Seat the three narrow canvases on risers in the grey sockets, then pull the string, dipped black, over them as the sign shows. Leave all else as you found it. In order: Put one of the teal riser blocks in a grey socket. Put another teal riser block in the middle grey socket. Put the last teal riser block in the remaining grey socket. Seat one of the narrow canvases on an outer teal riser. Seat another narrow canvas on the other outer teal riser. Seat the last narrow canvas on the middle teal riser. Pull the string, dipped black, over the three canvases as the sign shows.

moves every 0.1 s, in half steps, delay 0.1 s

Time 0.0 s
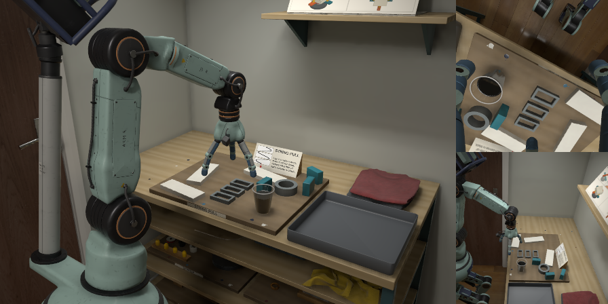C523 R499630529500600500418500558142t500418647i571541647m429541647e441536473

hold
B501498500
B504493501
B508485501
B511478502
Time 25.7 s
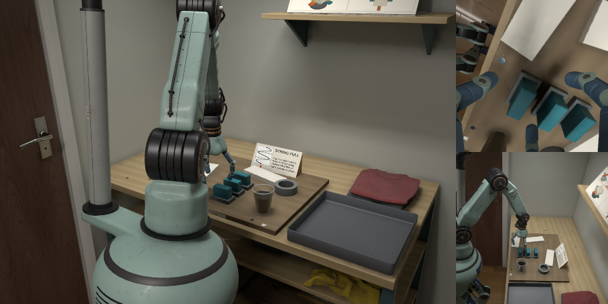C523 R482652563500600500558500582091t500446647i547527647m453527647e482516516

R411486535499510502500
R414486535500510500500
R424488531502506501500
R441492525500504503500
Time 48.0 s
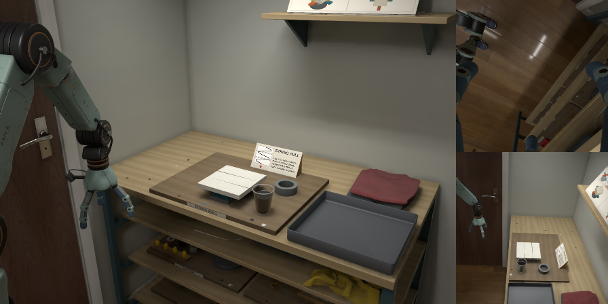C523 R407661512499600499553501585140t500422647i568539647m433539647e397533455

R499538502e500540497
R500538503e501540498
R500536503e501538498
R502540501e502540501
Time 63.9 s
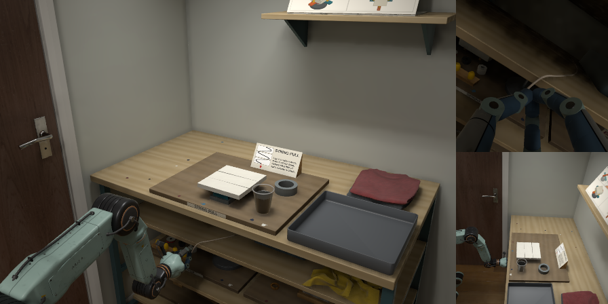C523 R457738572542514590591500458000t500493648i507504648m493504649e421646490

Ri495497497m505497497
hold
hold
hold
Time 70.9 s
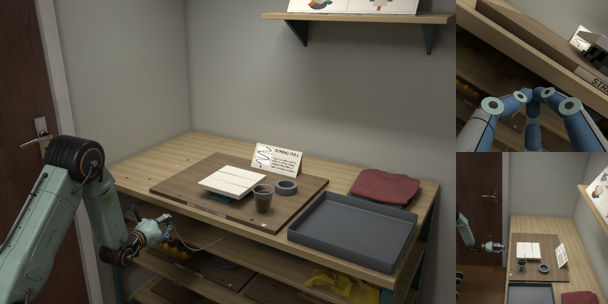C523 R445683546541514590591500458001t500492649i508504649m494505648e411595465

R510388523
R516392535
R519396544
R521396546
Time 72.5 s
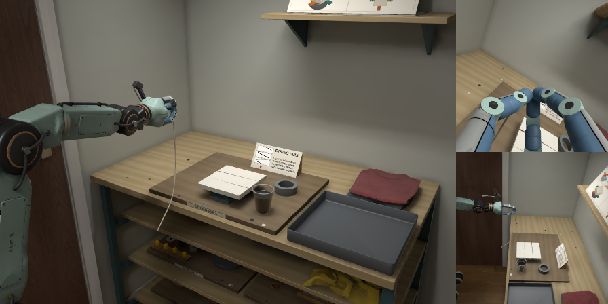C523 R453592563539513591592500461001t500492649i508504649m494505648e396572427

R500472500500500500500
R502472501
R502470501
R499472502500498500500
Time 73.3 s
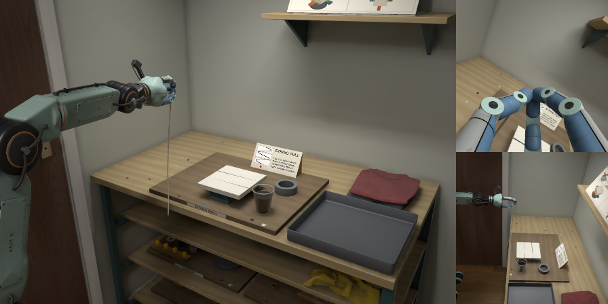C523 R453572564538514592592500462001t500492649i508504649m494505648e396572427

R498386499497500500500
R500388500
R500384500500498500500
R500394500
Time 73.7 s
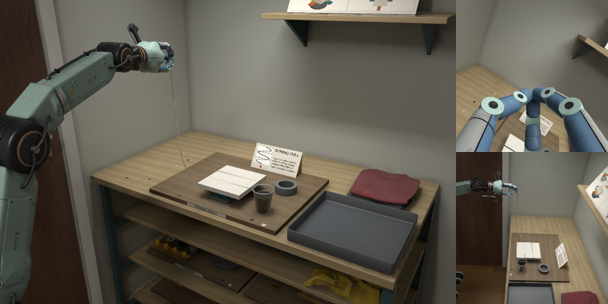C523 R453547564538516591592500462001t500492649i508504649m494505648e398574434

R500412500
R501446498
R500478500
hold
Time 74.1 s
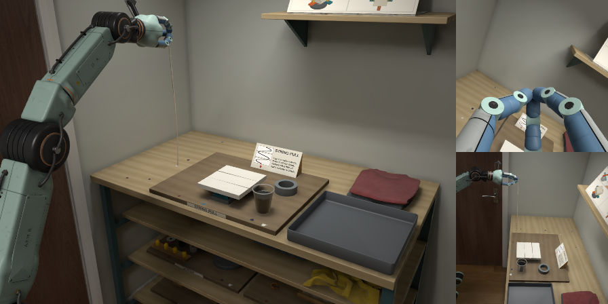C523 R453535564537516591593500462001t500492649i508504649m494505648e402578443

hold
hold
B502500500
B510498499
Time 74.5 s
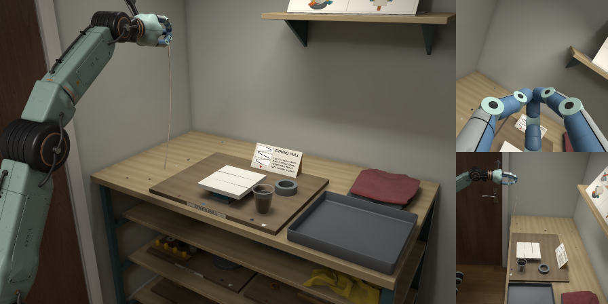C523 R453535564537515592593500462001t500492649i508504649m494505648e402578443

B523496499
R506504505 B536493498
B548491498
B556490497
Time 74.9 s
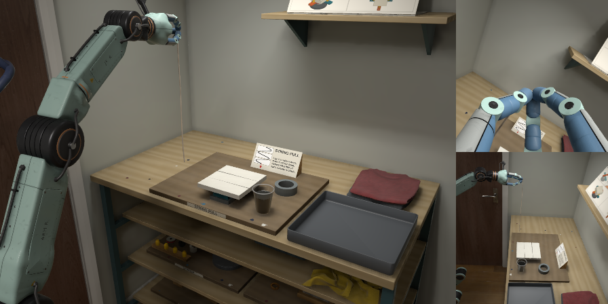C523 R464535573538515591592500462001t500492649i508504649m494505648e412578453

B560489497
B561489496
B560489497
B554490497
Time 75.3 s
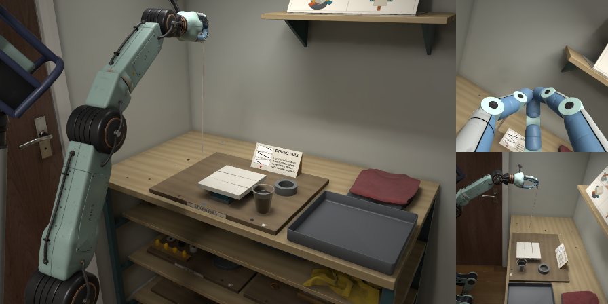C523 R481535590539515591592500461001t500492649i508504649m494505648e426578468

B546492498
B535494498
R495498496500500500500 B524496499
hold
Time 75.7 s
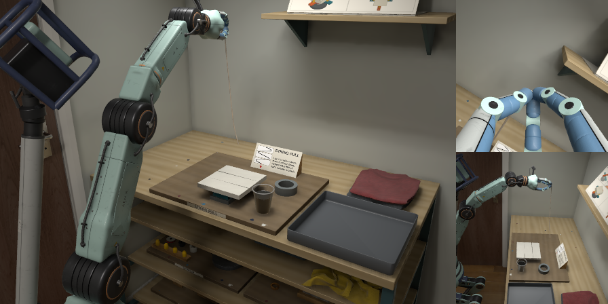C523 R496535605539515591592500460001t500492649i508504649m494505648e442578484

hold
hold
hold
hold
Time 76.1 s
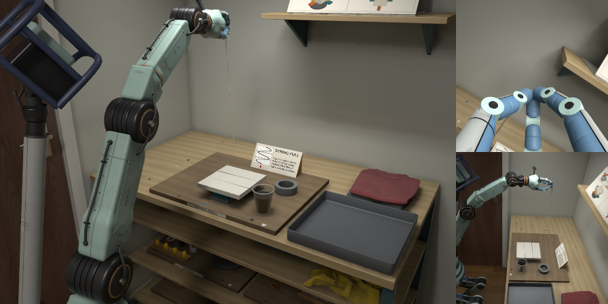C523 R496535604539515591592500460001t500492649i508504649m494505648e442578484

hold
hold
hold
R502500494
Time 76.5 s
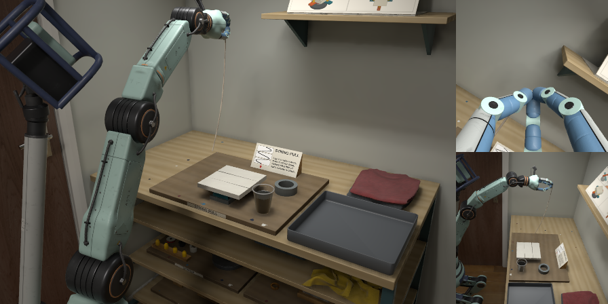C523 R496535604539515591592500460001t500492649i508504649m494505648e442578484

R504500488499500502500
R510500477498502503500
R512502467495506506500
R517500455496510509500
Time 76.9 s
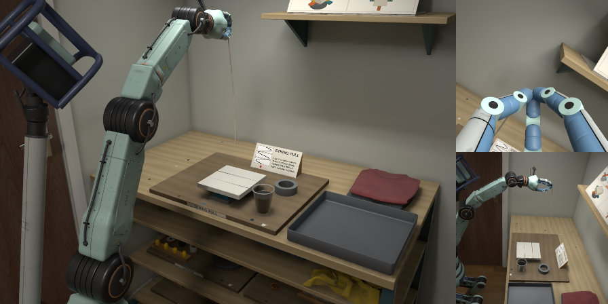C523 R498535600540518590591502459001t500492649i508504649m494505648e441576481

R522502444496512509500
R525502434494514511500
R528502423493516512500
R533502412491520516500
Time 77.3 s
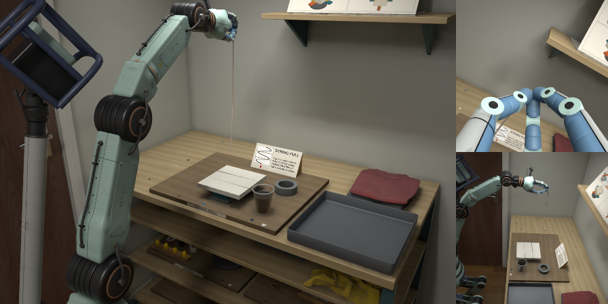C523 R503536585548524585586507450001t500492649i508504649m494505648e438573473

R538504403491524518500
R542504394491530518500
R543502390491532518500
R540504397494532518500
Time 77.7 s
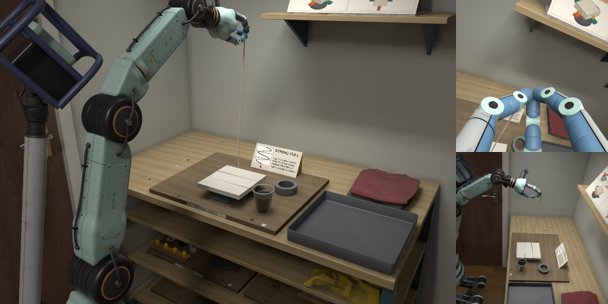C523 R511537566558534574575514435001t500492649i508504649m494505648e435571467

R537504408495532516500
R531502418495530516500
R529502432495528514500
R526504442497524510500
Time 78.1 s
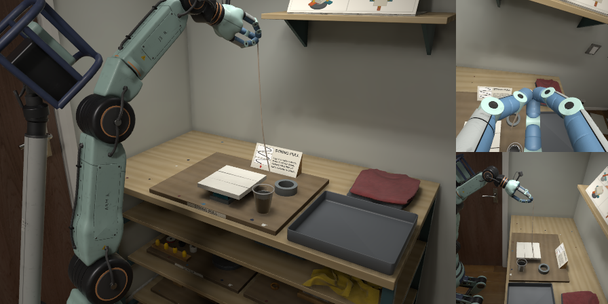C523 R519538545568545558555520419001t500492649i508504649m494505648e433570465

R520502450498520509500
R515502461500516507500
R512502474498512506500
R508500483498508503500
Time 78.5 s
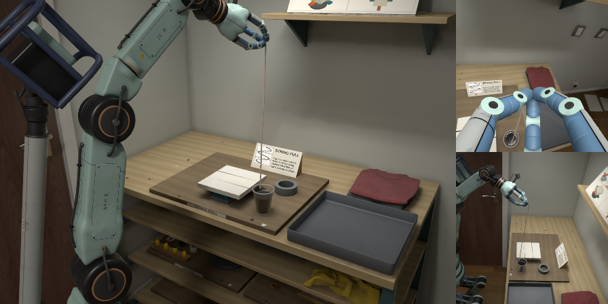C523 R523538536572549549544523413001t500492649i508504649m494505648e433571466

R503500492499504502500
hold
hold
hold
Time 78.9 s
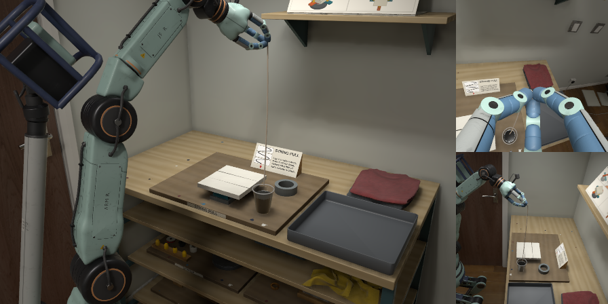C523 R523538535572550547542522412001t500492649i508504649m494505648e434571466

hold
hold
hold
hold
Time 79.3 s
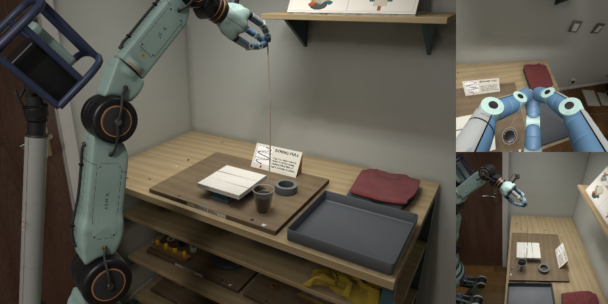C523 R523538535572550547542522412001t500492649i508504649m494505648e434571466

hold
hold
hold
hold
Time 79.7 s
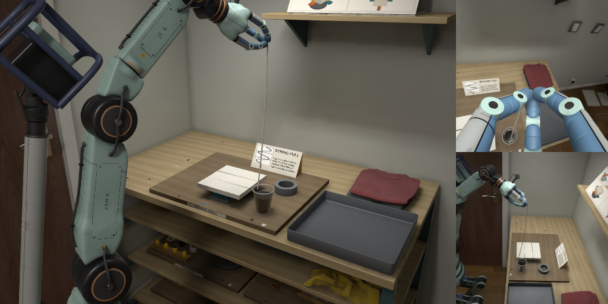C523 R523538535572550547542522412001t500492649i508504649m494505648e434571466

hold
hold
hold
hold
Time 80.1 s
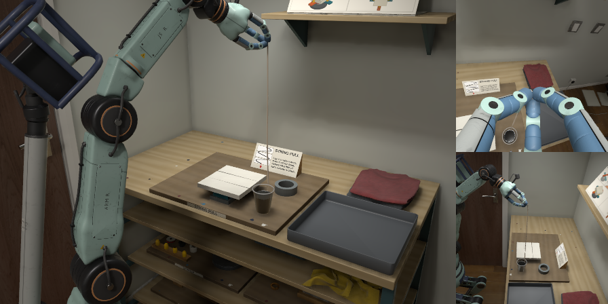C523 R523538535572550547542522412001t500492649i508504649m494505648e434571466

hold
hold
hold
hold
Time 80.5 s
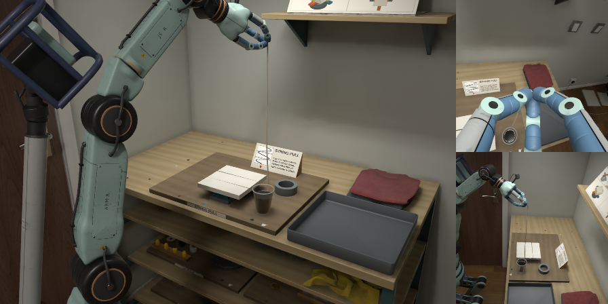C523 R523538535572550547542522412001t500492649i508504649m494505648e434571466

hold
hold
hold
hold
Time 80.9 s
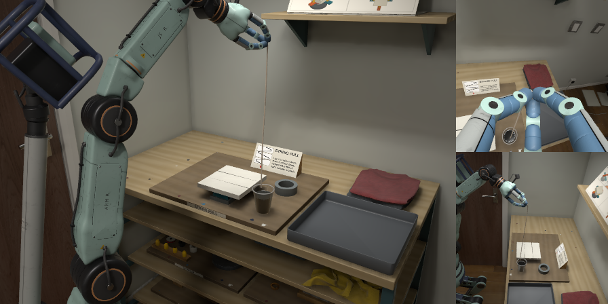C523 R523538535572550547542522412001t500492649i508504649m494505648e434571466

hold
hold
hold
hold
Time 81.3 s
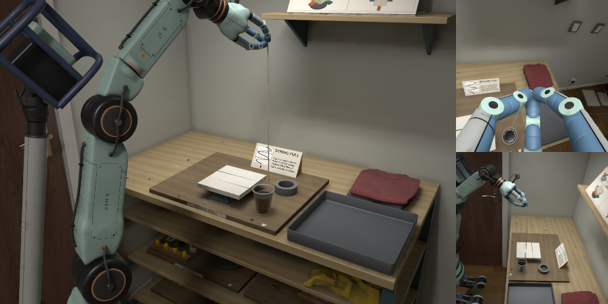C523 R523538535572550547542522412001t500492649i508504649m494505648e434571466

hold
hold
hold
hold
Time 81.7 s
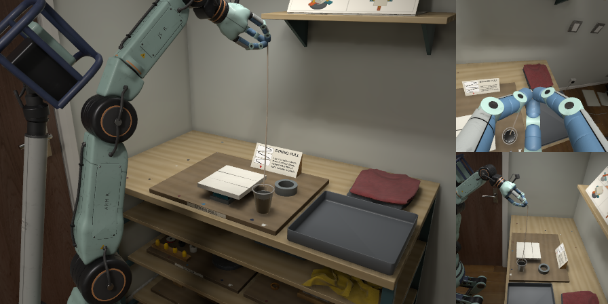C523 R523538535572550547542522412001t500492649i508504649m494505648e434571466

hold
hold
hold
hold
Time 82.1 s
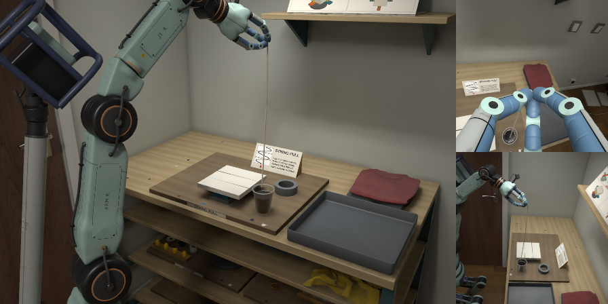C523 R523538535572550547542522412001t500492649i508504649m494505648e434571466

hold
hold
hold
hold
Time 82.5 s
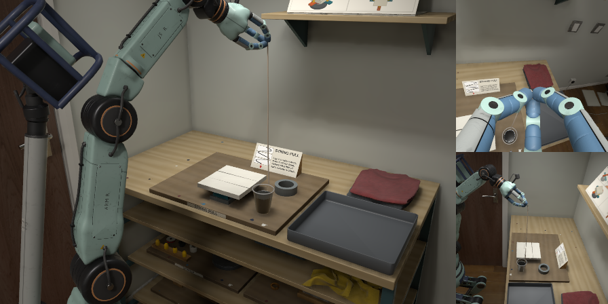C523 R523538535572550547542522412001t500492649i508504649m494505648e434571466

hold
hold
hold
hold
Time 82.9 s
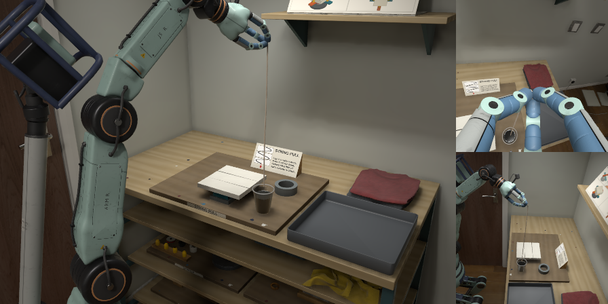C523 R523538535572550547542522412001t500492649i508504649m494505648e434571466

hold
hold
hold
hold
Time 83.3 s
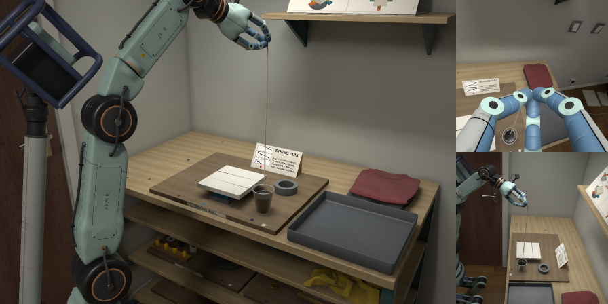C523 R523538535572550547542522412001t500492649i508504649m494505648e434571466

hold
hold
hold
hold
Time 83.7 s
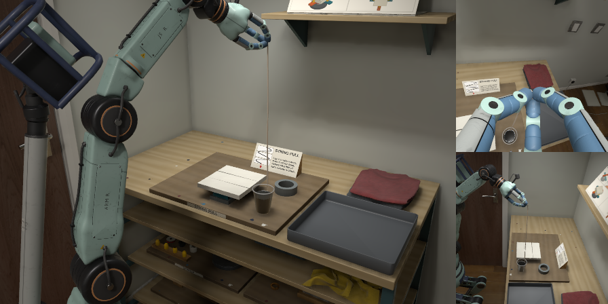C523 R523538535572550547542522412001t500492649i508504649m494505648e434571466

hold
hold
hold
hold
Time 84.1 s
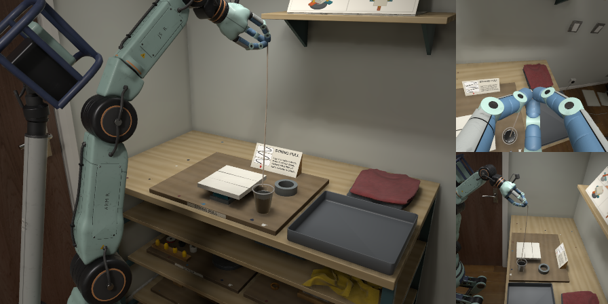C523 R523538535572550547542522412001t500492649i508504649m494505648e434571466

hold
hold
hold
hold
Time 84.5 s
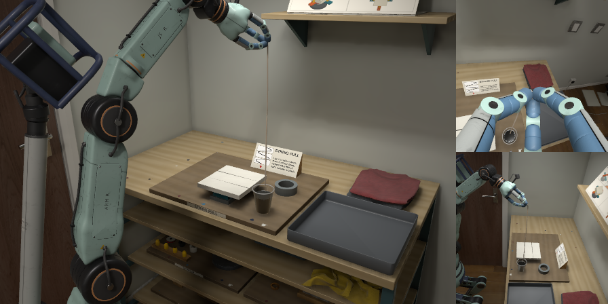C523 R523538535572550547542522412001t500492649i508504649m494505648e434571466

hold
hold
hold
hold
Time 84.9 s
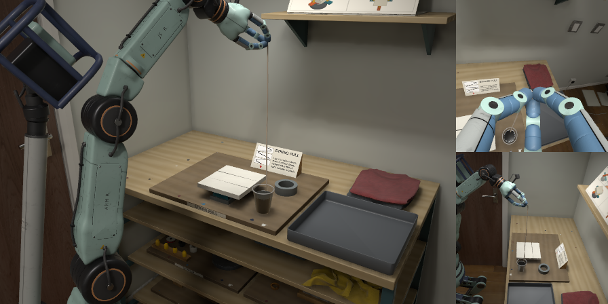C523 R523538535572550547542522412001t500492649i508504649m494505648e434571466

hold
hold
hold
R498514496
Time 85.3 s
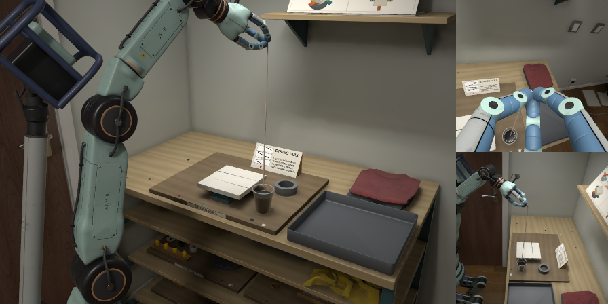C523 R523538535572550547542522412001t500492649i508504649m494505648e434571466

R498528493
R496544492
R498556493
R500562497499500502500
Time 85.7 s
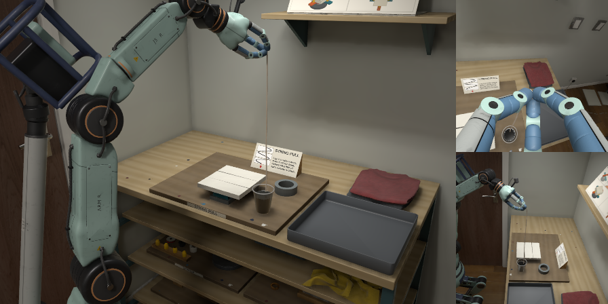C523 R523547533572550547542522412001t500492649i508504649m494505648e424569459

R503560500498500503500
R512558497495502506500
R515556486494506511500
R497546480496504509500
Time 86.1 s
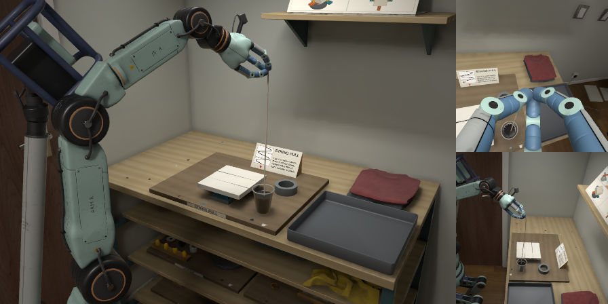C523 R524559532571553546540522411001t500492649i508504649m494505648e421569457

R474534481495500506500
R464526501496494505500
R474524525496490505500
R498524539496490505500
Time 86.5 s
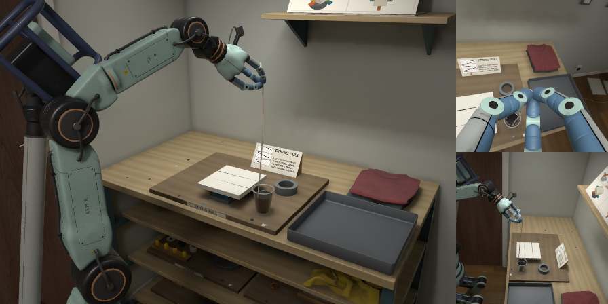C523 R519567532567558546542521412001t500492649i508504649m494505648e417569453

R522526537496494505500
R537526518496502505500
R539524495498508503500
R523522472499510504500
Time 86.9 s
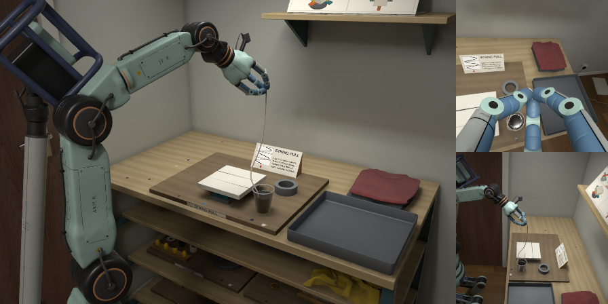C523 R524572536565561545542520411001t500492649i508504649m494505648e422569457

R502524461499510504500
R478524466496506505500
R462524484495498504500
R464524511496492505500
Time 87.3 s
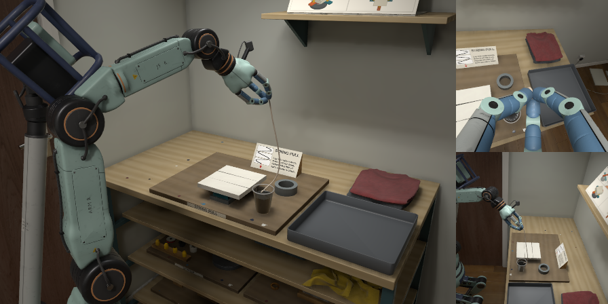C523 R522577530565564540537520409001t500492649i508504649m494505648e417569454

R476524529496488505500
R502524537496490505500
R523524532
R536524512499504504500
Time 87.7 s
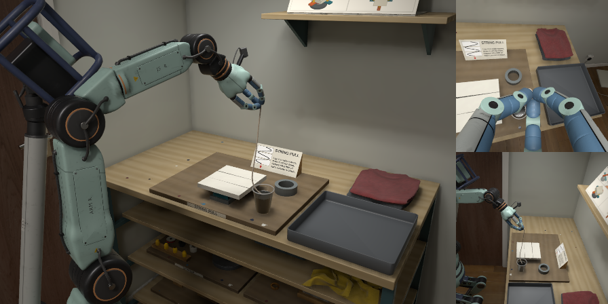C523 R521583536561567543542519411001t500492649i508504649m494505648e421569455

R538524489498510506500
R522524471496512505500
R498524463498510503500
R474522471498502503500
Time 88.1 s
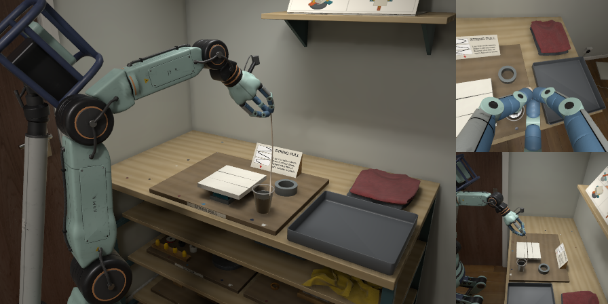C523 R525588531561570537535519408001t500492649i508504649m494505648e421569457

R461524488498496503500
R468524513498490503500
R482524531498488503500
R507524538498492503500
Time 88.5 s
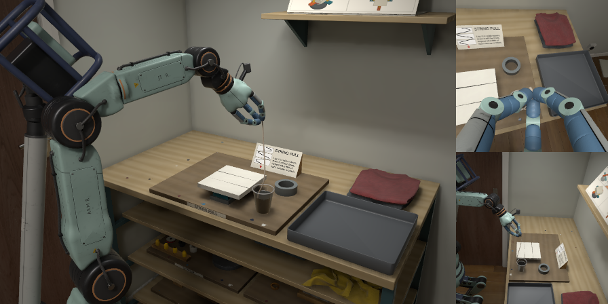C523 R519593533557572540540518410001t500492649i508504649m494505648e419569454

R526524529498498503500
R535524506498504503500
R534526485498510503500
R516524469499510502500
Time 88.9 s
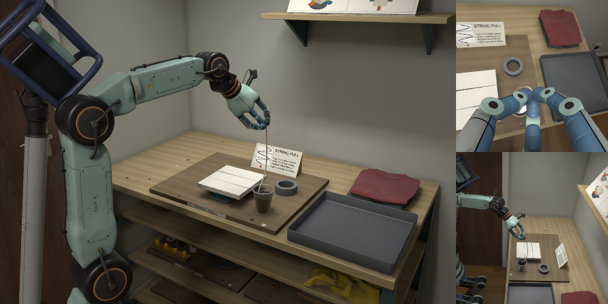C523 R524598536556574538538517409001t500492649i508504649m494505648e423569457

R494524465499508502500
R474522475498502503500
R466522495498496503500
R472524517498490503500
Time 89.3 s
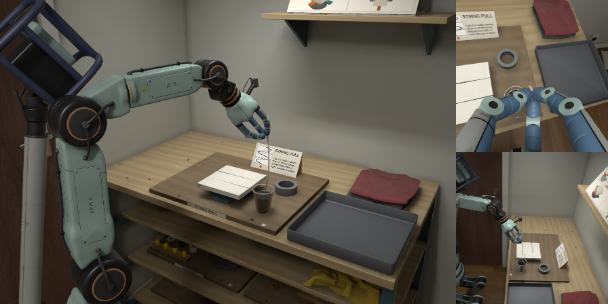C523 R522603530556575535535517408001t500492649i508504649m494505648e420569456

R487526530498490503500
R509536532496494505500
R526544522498500506500
R530552503498506506500
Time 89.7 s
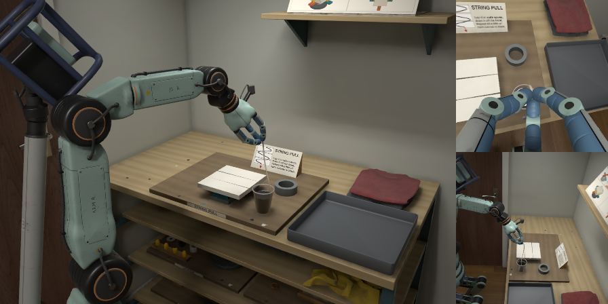C523 R521610536552577536539516409001t500492649i508504649m494505648e422569456

R525558484495508506500
R508562473495508506500
R492560474495506506500
R480560487495500506500
